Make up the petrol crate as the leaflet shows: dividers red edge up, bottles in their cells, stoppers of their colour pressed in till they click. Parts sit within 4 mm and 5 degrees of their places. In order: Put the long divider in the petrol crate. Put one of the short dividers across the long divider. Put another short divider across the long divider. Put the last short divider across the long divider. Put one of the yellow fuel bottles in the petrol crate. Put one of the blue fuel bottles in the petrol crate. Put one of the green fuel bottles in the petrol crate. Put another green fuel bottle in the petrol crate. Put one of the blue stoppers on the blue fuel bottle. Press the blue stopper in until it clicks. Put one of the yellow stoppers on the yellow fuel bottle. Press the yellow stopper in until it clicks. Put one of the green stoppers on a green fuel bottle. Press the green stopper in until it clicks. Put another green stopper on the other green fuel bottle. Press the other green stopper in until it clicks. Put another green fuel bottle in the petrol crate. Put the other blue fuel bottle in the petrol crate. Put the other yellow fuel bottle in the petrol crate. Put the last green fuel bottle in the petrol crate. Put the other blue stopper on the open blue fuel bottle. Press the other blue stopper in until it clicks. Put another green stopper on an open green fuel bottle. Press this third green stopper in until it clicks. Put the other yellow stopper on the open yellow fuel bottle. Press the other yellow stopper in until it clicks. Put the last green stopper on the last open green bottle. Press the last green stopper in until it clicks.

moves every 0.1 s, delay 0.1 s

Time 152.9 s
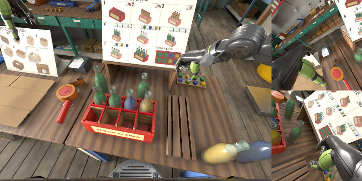C552 R555587342500600501445499584025t515519624i515575626m506543575r490541566l479539560e625538268 L404545357500600500500500400096t515512623i521394624m504394625r487393622l472396602e376538274 E500552

R548504522
R545504526500501500500
R541504531500501500500
R538505535500501499500
R535510537500501499500e490500520
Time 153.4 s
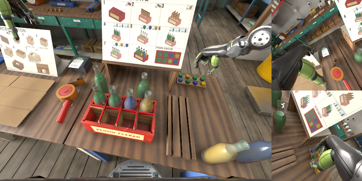C552 R579589357499600500447500585025t515519624i515575626m506543575r490541566l479539560e625541269 L404545357500600500500500400096t515512623i521394624m504394625r487393622l472396602e376538274 E500552

R532516536e487501525
R528525532501502499500e487508525
R523534527
R518542521
R513547515500501499500
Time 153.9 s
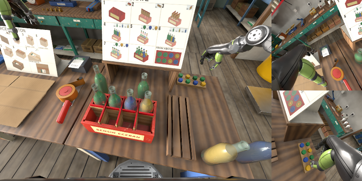C552 R595603375500600500449500586025t515519624i515575626m506543575r490541566l479539560e618547281 L404545356500600500500500400096t515512623i521394624m504394625r487393622l472396602e376538274 E500552

R508548509
R505547505501501500500
R503537501501501500500e492516509
R501526499e494511505
R500512499
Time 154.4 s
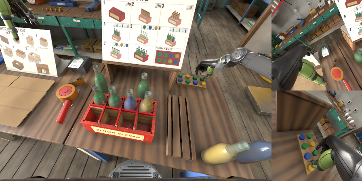C552 R598627379500600500450500587025t515519624i515575626m506543575r490541566l479539560e614558287 L404545356500600500500500400096t515512623i521394624m504394625r487393622l472396602e375538274 E500552

hold
hold
R499499499
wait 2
R499499499
R498499499
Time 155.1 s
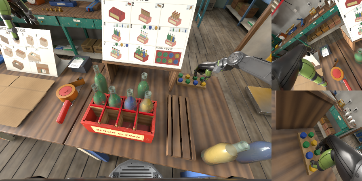C552 R598629379500600500450500587025t515519624i515575626m506543575r490541566l479539560e614558287 L404545356500600500500500400096t515512623i521394624m504394625r487393622l472396602e376538274 E500552

hold
hold
hold
R499509499t500502500i500496499m500500499
R497519498t500507499i500492498m500500498r500500498l500500498
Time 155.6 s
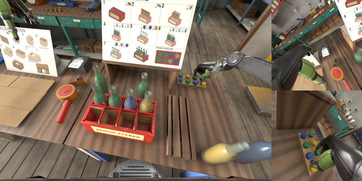C552 R598631379500600500450500587024t515519624i515574626m506543574r490541566l479539560e613559287 L404545356500600500500500400096t515512623i521394624m504394625r487393622l472396602e376538274 E500552

R497522498t500505500i500495500m500500499r500499500l501500500
R499518499m500500501
R500511499t500502501i500498501r500500501l500500501
Rt500503500i500496500
Rt500504500i500495500
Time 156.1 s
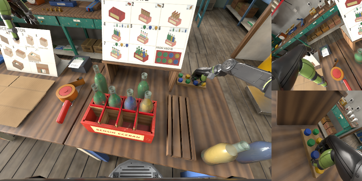C552 R597639379500600500450500587015t516526624i515567626m506543574r490540566l479539560e611564288 L404545356500600500500500400096t515512623i521394624m504394625r487393622l472396602e376538274 E500552

Rt500505500i500495500
Rt500502499i500497499
Rt500507498i501492497m500500498r500500498l500500498
Rt501512497i502488496m500500497r500500497l501500497
Rt501513497i502488497m500500497
Rm500500497r500500497l501501497
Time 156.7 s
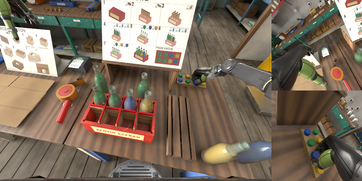C552 R597639379500600500450500587012t515527624i516565625m506543572r490540564l479539558e611564288 L404545356500600500500500400096t515512623i521394624m504394625r487393622l472396602e376538274 E500552

Ri501488497m500500497r500500497
R500496498m500500497r500500497l500500498
R499486498m500500497r500500497l500500498
R499473497
R496462490m500500497r500501497l500501498e513476489
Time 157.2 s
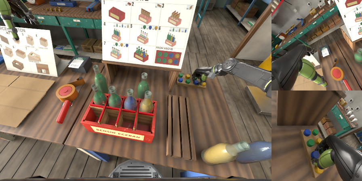C552 R597635379500600500450500587012t515527624i515565625m506544568r490540560l479540554e613561287 L404545356500600500500500400096t515512623i521394624m504394625r487393622l472396602e376538274 E500552

R492457480e518470482
R487460470m500500497l500501498
R483466462r499501499
R481474457
R479477455m500501499r499501499
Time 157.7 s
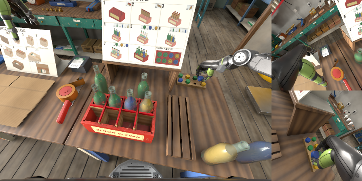C552 R590616364501600501451500587012t515527624i515565625m506544564r490541557l478541552e625548271 L404545356500600500500500400096t515512623i521394624m504394625r487393622l472396602e376538274 E500552

R475478457499500501500
R469478461
R464478466m500501499r500501499
R460478470e501492495
R458477474e499491502
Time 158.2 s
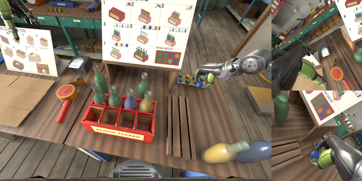C552 R574604344500600500451500587013t515527624i515565625m506545563r490542556l478541551e629545260 L404545357500600500500500400096t515512623i521394624m504394625r487393622l472396602e376538274 E500552

R455477477e496490510
R454478480e493488517
R454478483e489484523
R453477485500500501500e485482527
R453478487e481480530
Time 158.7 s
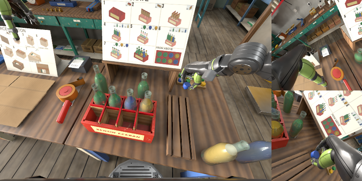C552 R550592333501600500451500587013t515527624i515565625m506545562r490543556l478541551e625538269 L404545357500600500500500400096t515512623i521394624m504394625r487393622l472396602e376538274 E500552

R452478488
R452478489
R451478489
R451479490e463474532
R451480490e459473529
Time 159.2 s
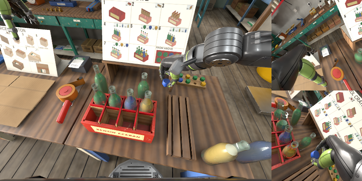C552 R523580327500600500451500587013t515527624i515565625m506545562r490543556l478541551e608524287 L404545357500600500500500400096t515512623i521394624m504394625r487393622l472396602e376538274 E500552

R452481489500499501500e457476525
R452483489e456479522
R456487490
R466495492
R477501494
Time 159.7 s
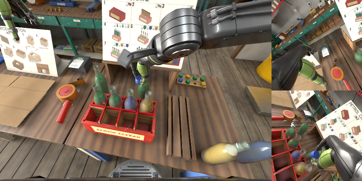C552 R498573322500600500450500587013t515527624i515565625m506545562r490543556l478541551e586514299 L404545357500600500500500400096t515512623i521394624m504394625r487393622l472396602e376538274 E500552

R489502497
hold
hold
R502499498
R501501498
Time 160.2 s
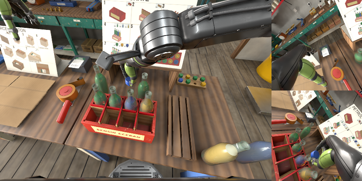C552 R493574321500600500450500587013t515527624i515565625m506545562r490543556l478541551e583514300 L404545357500600500500500400096t515512623i521394624m504394625r487393622l472396602e376538274 E500552

R502508499
R502515500
R503516500
R503514499
R502512499e497503502
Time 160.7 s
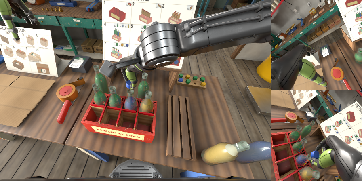C552 R494580321500600500450500587013t515527624i515565625m506545562r490543556l478541551e583518302 L404545357500600500500500400096t515512623i521394624m504394625r487393622l472396602e376538274 E500552

R501509499e497502502
R501507499
R501507499
R501505499
hold
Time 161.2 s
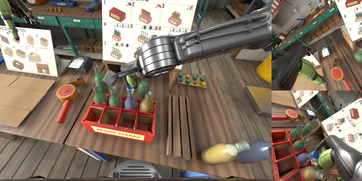C552 R494585321500600500450500587013t515527624i515565625m506545562r490543556l478541551e582520303 L404545357500600500500500400096t515512623i521394624m504394625r487393622l472396602e376538274 E500552

hold
hold
hold
R502499499
R503499499
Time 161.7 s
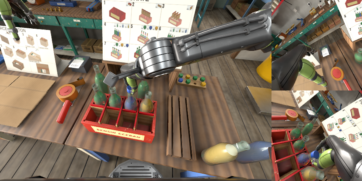C552 R494585321500600500450500587013t515527624i515565625m506545562r490543556l478541551e583520303 L404545356500600500500500400096t515512623i521394624m504394625r487393622l472396602e376538274 E500552

R503499498
hold
hold
hold
R501500499t500506499i501494499
R501502499t500501500i500499500
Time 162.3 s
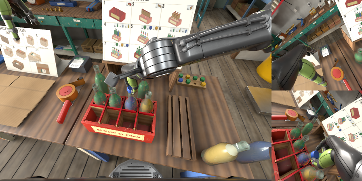C552 R494585321499600500450500587013t515527624i515566625m506545562r490543556l478541551e583520303 L404545357500600500500500400096t515512623i521394624m504394625r487393622l472396602e376538274 E500552

Rt500498500i500502500
R502499499t500496500i500504500
R502494499t500495500i500504500
R501489498t500505500i500499500m500498512r500498510l501498508
R501488499t500506500i500499500
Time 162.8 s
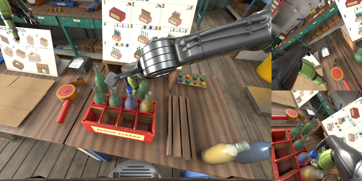C552 R494584321500600500450500587018t515524624i515570626m507544565r490542558l479541553e583519302 L404545356500600500500500400096t515512623i521394624m504394625r487393622l472396602e376538274 E500552

R501489499
R501492499t500505500
hold
Rt500504500
R502500499t500504500
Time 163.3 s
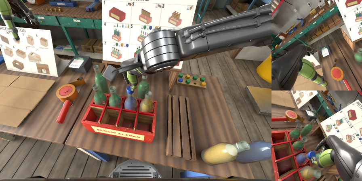C552 R494581321500600500450500587009t516533624i515569626m506543574r490541566l479539559e584518302 L404545357500600500500500400096t515512623i521394624m504394625r487393622l472396602e376538274 E500552

Rt500504500
R501501499t500504500
Rt500504500
R501501499t500504500
R501503499t499504500
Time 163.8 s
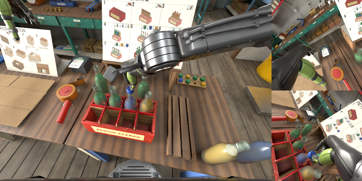C552 R494582321500600500450500587003t516539625i515569626m506543574r490541566l479539559e584518302 L404545357500600500500500400096t515512623i521394624m504394625r487393622l472396602e376538274 E500552

R501506498t499504500
R501508498t500502499i500496499
R502510499t501506497i501490498m500500499r500500499l500500499
R502512500t501510496i501486497m500500497r500500497l500500497
R502513500499501499500i501488497
